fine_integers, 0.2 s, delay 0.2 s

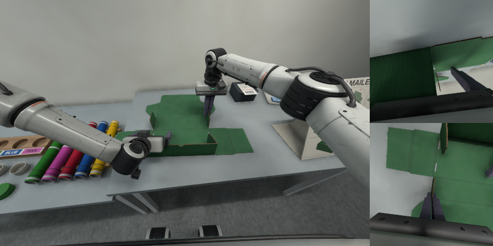R 601 -130 42, -6 0 -100, 0 100 0, 4. L 498 123 19, 78 -4 -62, 5 100 0, 128. Base. Camera 145 -3 467, 68 -2 -73, -3 -100 0
60072,-13039,4161,49,-30780,-18,442,49786,12349,1948,545,22369,-291,12762,0,0,0

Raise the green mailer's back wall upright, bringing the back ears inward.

60374,-13154,3957,34,-30788,2,142,50384,12752,-271,514,22163,18,12800,-3,0,4
